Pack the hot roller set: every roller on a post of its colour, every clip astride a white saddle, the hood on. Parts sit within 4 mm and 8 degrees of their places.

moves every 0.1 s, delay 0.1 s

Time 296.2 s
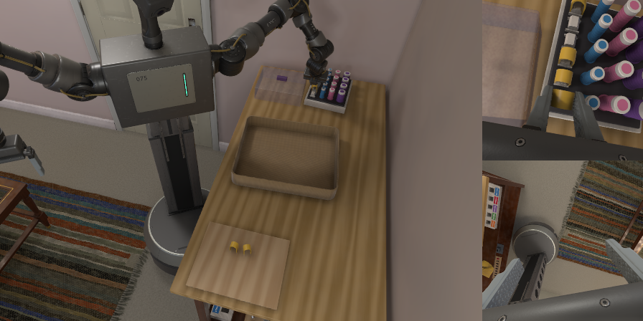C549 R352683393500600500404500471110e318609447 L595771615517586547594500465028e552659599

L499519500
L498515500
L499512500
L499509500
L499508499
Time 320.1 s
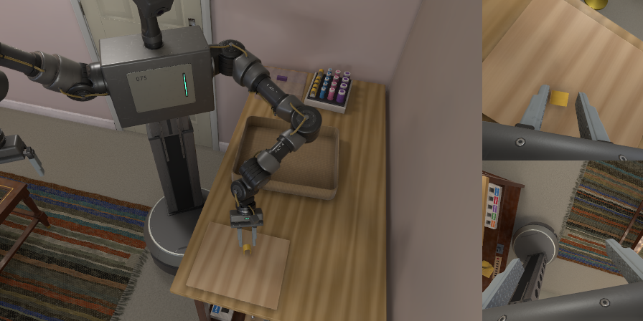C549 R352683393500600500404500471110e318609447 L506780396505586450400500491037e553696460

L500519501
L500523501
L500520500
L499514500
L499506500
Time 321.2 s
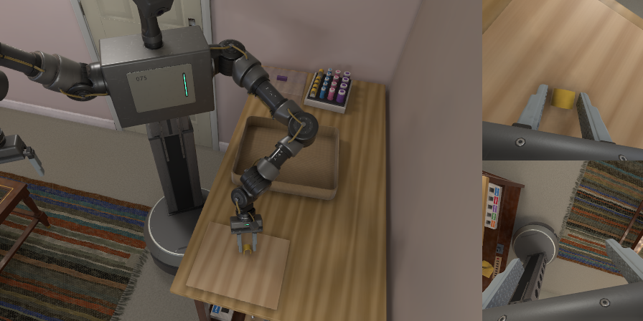C549 R352683393500600500404500471110e318609447 L507791396505586450401500490034e552703461

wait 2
L499498500500500500494
L500492500500498500500
L501484501500496500500
L505471505500492500500
L511460510500489500500
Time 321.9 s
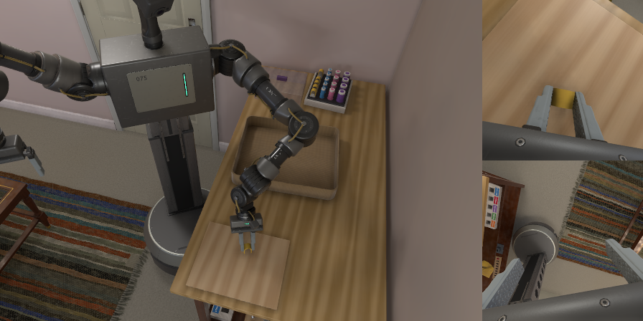C549 R352683393500600500404500471110e318609447 L507788396506586450401500488028e552701461

L520455517500487500500
L529456523501485499500
L537463529501484499500e518467510
L543472534500484499500e520463515
L545484538500484500500e521463520
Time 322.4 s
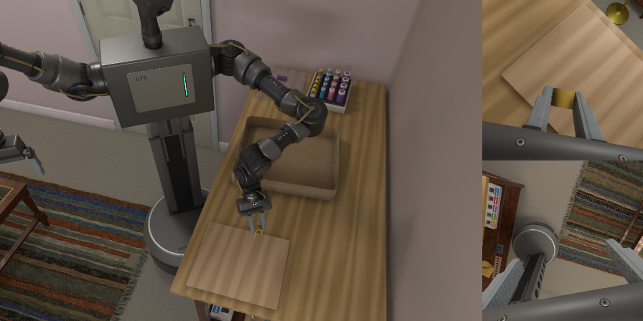C549 R352683393500600500404500471110e318609447 L518768405517586453406500466028e558688463

L546492540501484500500e522473524
L547497541501484500500e522481529
L547500542501484500500e523486531
L546500543500484500500e523489534
L545500543500485500500
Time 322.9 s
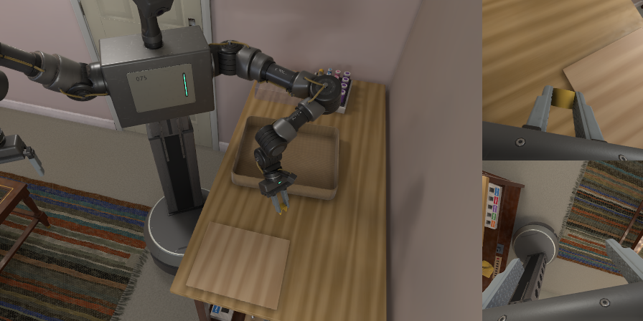C549 R352683393500600500404500471110e318609447 L541764425529587459419500442028e570676476

L544500544500485500500
L543500544501485500500
L542499545501484499500
L541499546500484499500
L540500547500484499500e514501550
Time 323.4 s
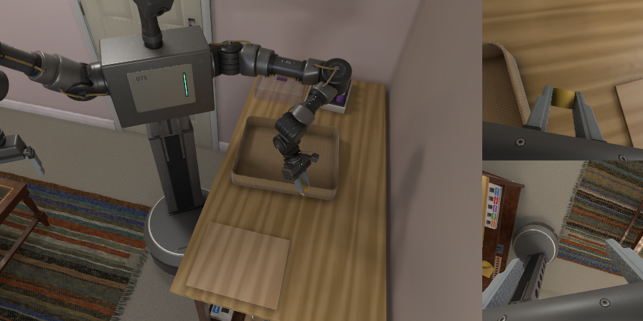C549 R352683393500600500404500471110e318609447 L563764446538587468437500423028e580675498

Re501499501 L539500548500485500500e511501554
L538500549500485500500
L535501550500485500500
L534498550500484500500
L533499552500484500500
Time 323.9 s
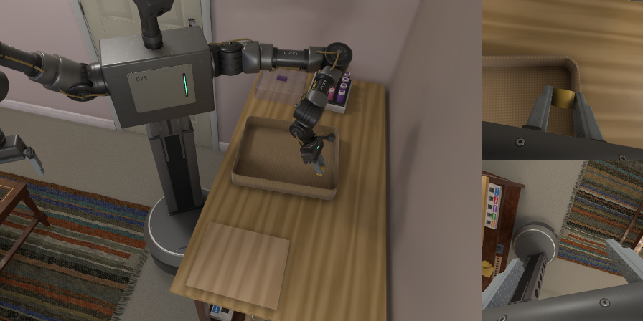C549 R352683393500600500404500471110e318609447 L582764471545587479459500409028e586677527

L531499553500485499500
L529499555501485499500
L527500555501484500500
L525500556500484500500e485503550
L523500557500485500500e483495548
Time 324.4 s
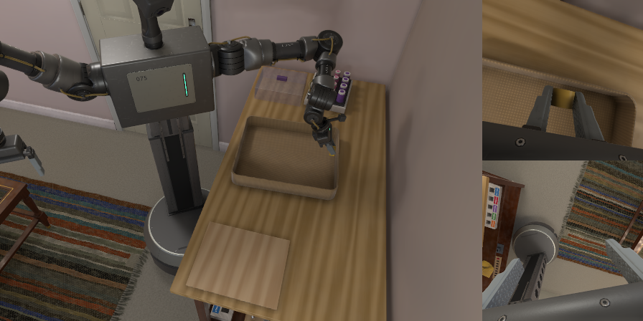C549 R352683393500600500404500471110e318609447 L598764497549587493486500401028e582681555

L521499558500485499500e482488543
L518499558500485499500
L516499560500484499500
L514499560500484500500
L513499560500485500500e476497537
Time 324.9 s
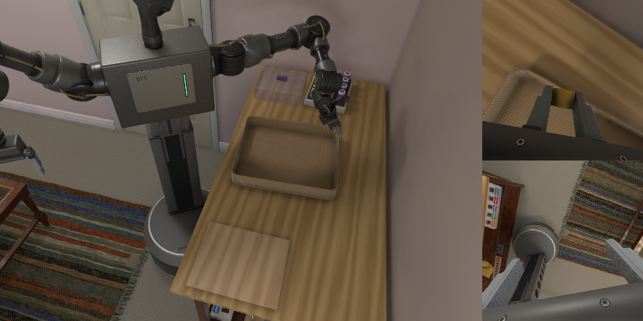C549 R352683393500600500404500471110e318609447 L608764527550587506512500401028e572677577

L510500561500485500500e475499536
L508500561500485500500e476499533
L506500561500485500500e476497529
L505499562501484500500e475497526
Re500499500 L503499561501484499500e476498524
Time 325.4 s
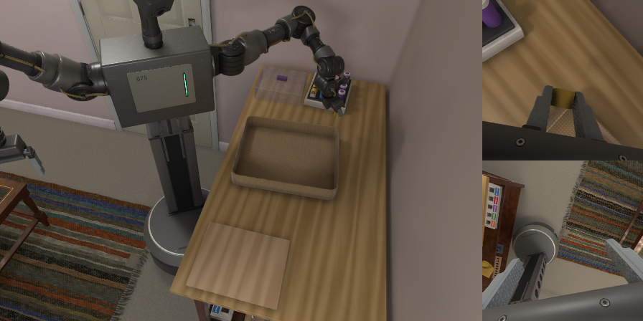C549 R352683393500600500404500471110e318609447 L613764557546587519538500407028e560675594

L501499561500484499500e477496521
L499500562500485500500e478498520
L499498562500485500500e479498518
L497500561500485500500e481499515
L497500561500485500500e483500513
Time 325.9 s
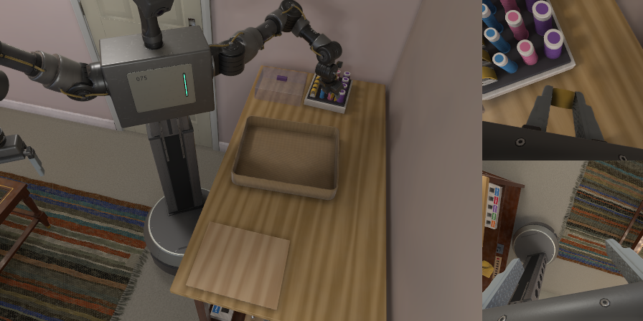C549 R352683393500600500404500471110e318609447 L614764588539587531561500421028e548674605

L496499561500485500500e484500511
L495499560500485500500e487501509
L494499561501484499500e490501507
L493499561501484499500e493503506
L492500561501484500500e495506503
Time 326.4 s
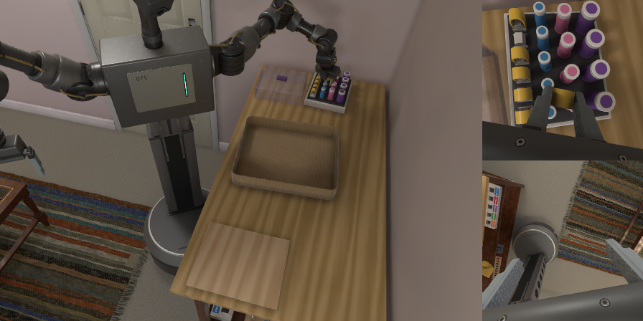C549 R352683393500600500404500471110e318608447 L612764618530587540580500440028e541674610

L493500558500485500500
L494500552500487500500
L495502543500490500500
L496503529501493500500
L497504517501495500500
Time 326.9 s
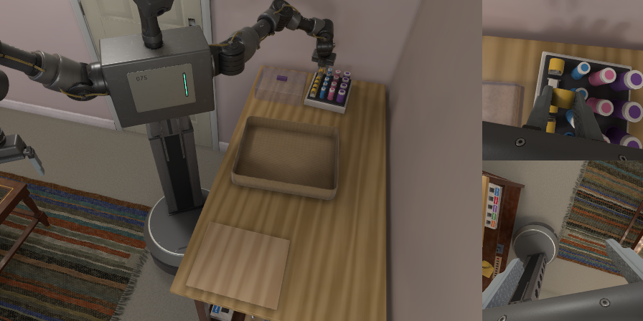C549 R352683393500600500404500471110e318609447 L609764646520587545592500461028e540677610

L499502507
hold
L499499500
hold
hold
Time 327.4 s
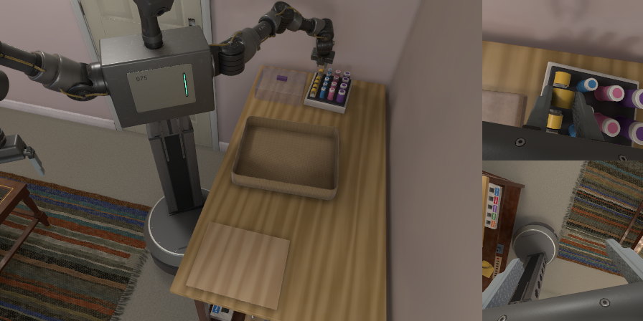C549 R352683393500600500404500471110e318609447 L608766650517587547594500465028e541679609

hold
L500506500
L500513499
L500521499
L499525500
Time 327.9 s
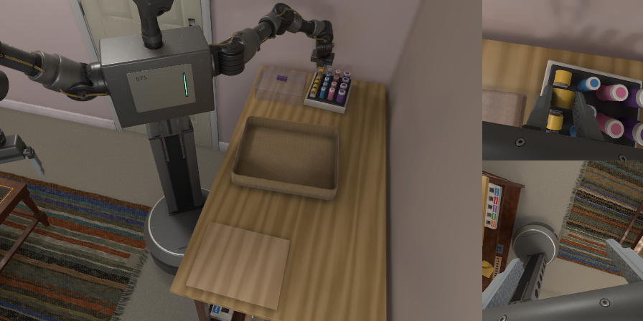C549 R352683393500600500404500471110e318609447 L608769650518587547594500465028e542680609

L499524500
L499520500
L499515500
L499512500
L499509499
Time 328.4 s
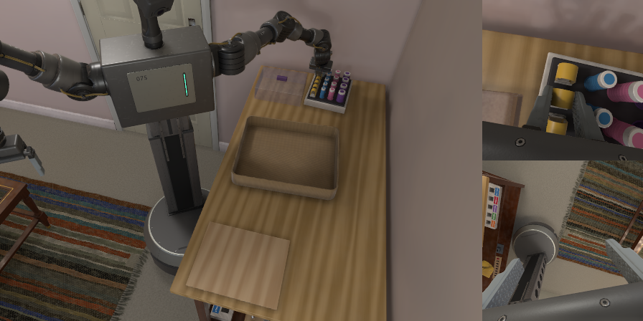C549 R352683393500600500404500471110e318609447 L608779650517587547594500465028e543688607

L500508499
hold
L500502500
L499501500
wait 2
L499501501499500500510
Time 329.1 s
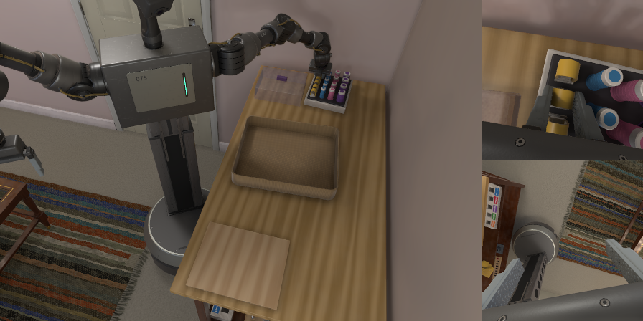C549 R352683393500600500404500471110e318609447 L608782650518586547594500465028e544691607

L499501501500500500509
hold
hold
R499500500 L500496500
L499489499
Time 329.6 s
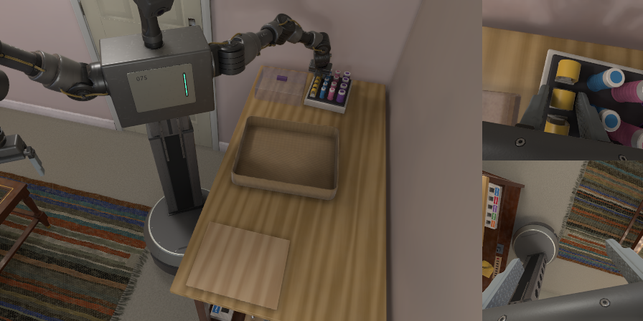C549 R352683393500600500404500471110e318609447 L608782650518586547594500465037e544691607

L499481499499498500500
L498475500499495500500
L494476500499491500500
L488480499499486500500
L482485499498482500500
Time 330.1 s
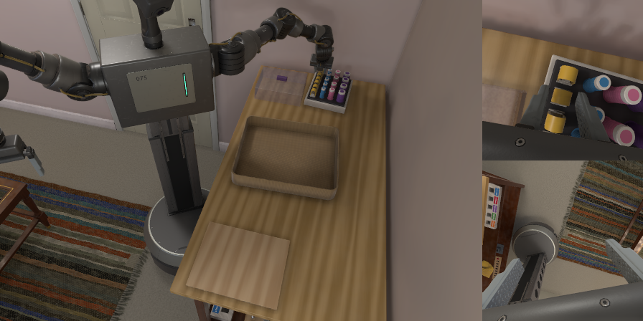C549 R352683393500600500404500471110e318609447 L607773650513587547596500473037e544685607

L479489497498480501500
L476492497498480501500
L476494496498480500500
L475496497498480500500e500492500
L475498496498480500500e505489498
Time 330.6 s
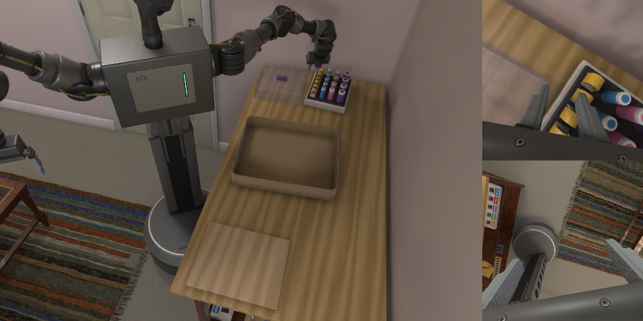C549 R352683393500600500404500471110e318609447 L596768648498589546600499507037e543682608

L475499496498479500500e504486497
L475500495497480500500e503488499
L476500495497480500500e502490500
L475500496498480499500e499488500
L476500496498480499500e500487500
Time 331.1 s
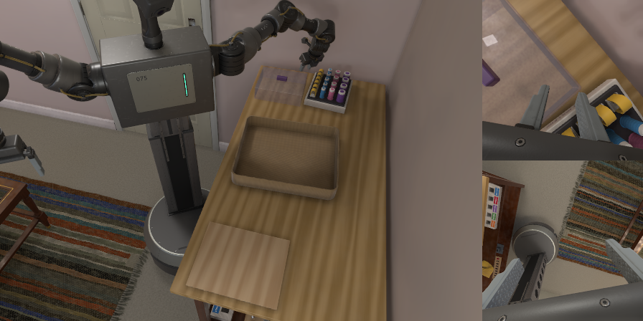C549 R352683393500600500404500471110e318609447 L584768646483590539591500541037e544677607

L475499495498480499500e499487500
L476499495498480499500e499489500
L476501495498480499500e496492502
L476499495498480499500e494490503
L476499495498480499500e491491505
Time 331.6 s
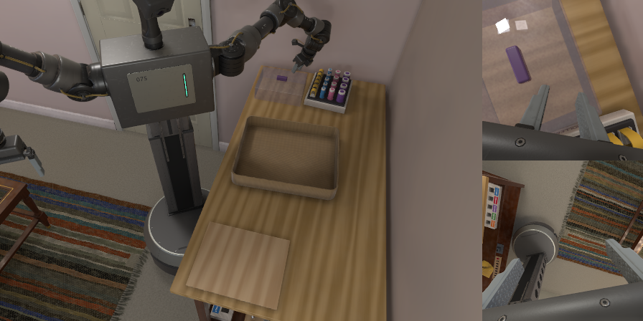C549 R352683393500600500404500471110e318609447 L572768643473592529572500569037e543671608

L476501495498480498500e490494506
L477500495499480498500e488495507
L477499494499480498500e486496508
L477500494499480498500e485495508
L479501495498482498500e486494507
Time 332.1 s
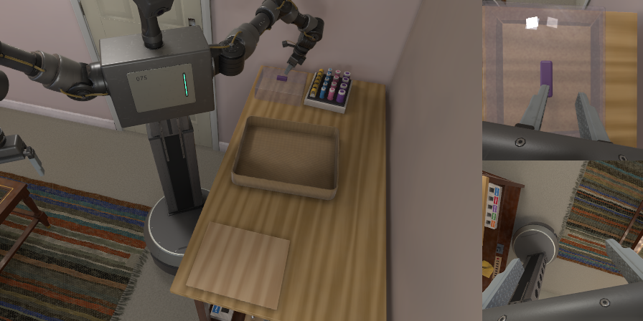C549 R352683393500600500404500471110e318609447 L561768641468593516544499590037e538667611

L483502497499485499500e488498506
L489502498499490499500
L495501498
L498500499500499500500
hold
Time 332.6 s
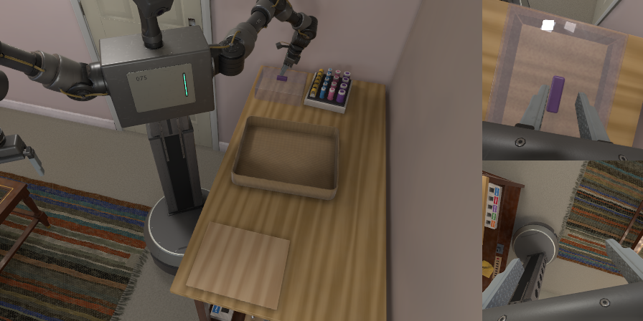C549 R352683393500600500404500471110e318609447 L555769639467594509526500596037e532666614

hold
L499504498500500500504
L499508495
L499515495500501500500
L499519497
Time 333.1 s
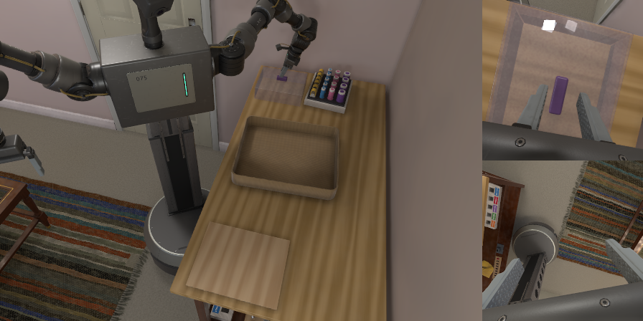C549 R352683393500600500404500471110e318609447 L555771638467594509526500597041e532668614

L499518499
L500512500
hold
L500501500
hold
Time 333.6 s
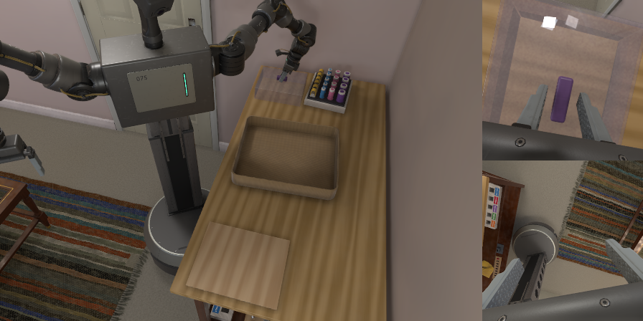C549 R352683393500600500404500471110e318609447 L555777638467594509527500596041e533673614

hold
hold
L499500500500500500471
hold
hold
hold
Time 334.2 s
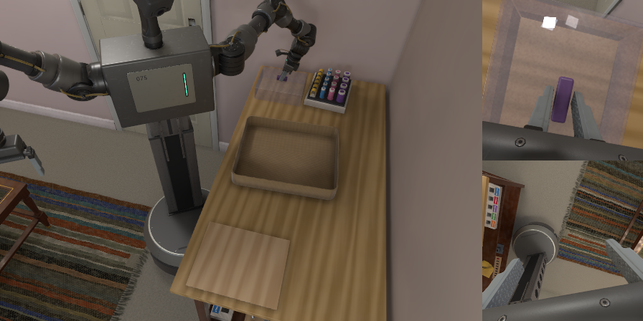C549 R352683393500600500404500471110e318609447 L554777637467594509527500596019e533673614

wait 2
L500496500
L500490500500500500490
L499479500
L499467500
L500461500500503500500e498464496
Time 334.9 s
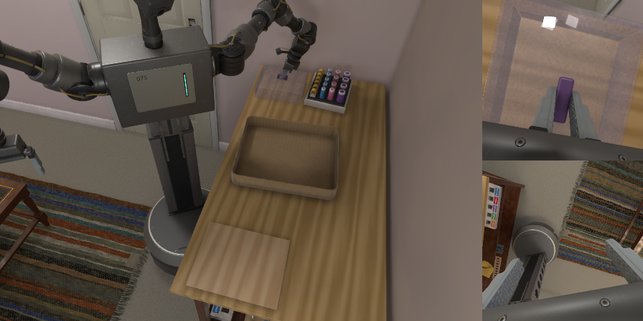C549 R352683393500600500404500471110e318609447 L555774637467594509527500596019e532670614

L502463500500508500500e503462492
L506469500500513500500
L512473499500517500500
L517477499500519500500
L521480499500520500500
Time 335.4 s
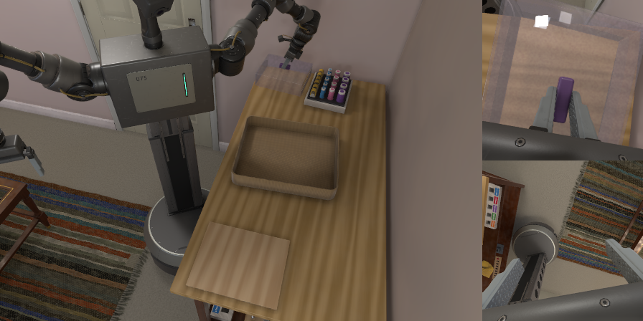C549 R352683393500600500404500471110e318609447 L557757637469594515542500591018e533654611

L524483499500519500500
L526486498500519500500
L527489497500519500500
L528492497500519500500
L528494497500519500500
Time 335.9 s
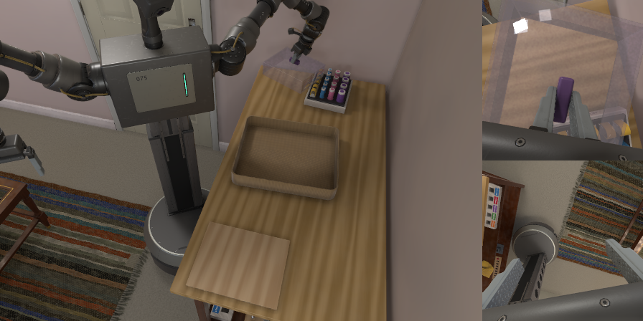C549 R352683393500600500404500471110e318609447 L569750637476594524570500571018e539647605

L529496497500519500500
L529497497500519500500
L530498497500519499500
L529498497500519499500
L529499496501519499500
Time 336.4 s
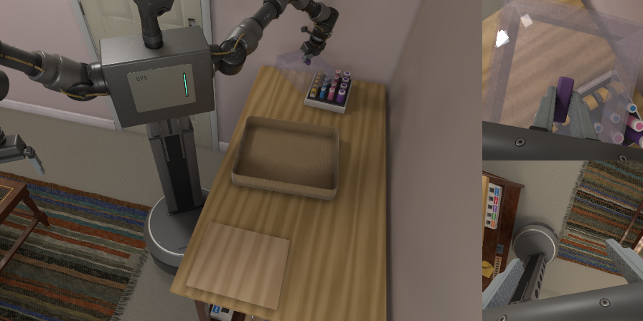C549 R352683393500600500404500471110e318609447 L584748635485594530590501544018e546646599

L529499496501520500500
L529499496500519500500
L529498496500519500500
L530498496500519500500
L529498496500519500500e509506494
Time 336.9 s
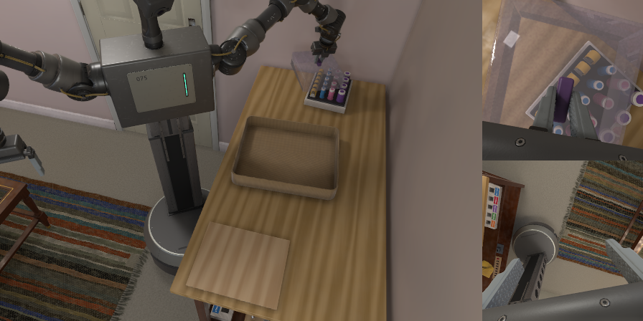C549 R352683393500600500404500471110e318609447 L599748633496594534599500511018e553647594

L529499496500519499500
L529499496500519499500
L529499496500519500500
L525499496500517500500
L519500497500513499500
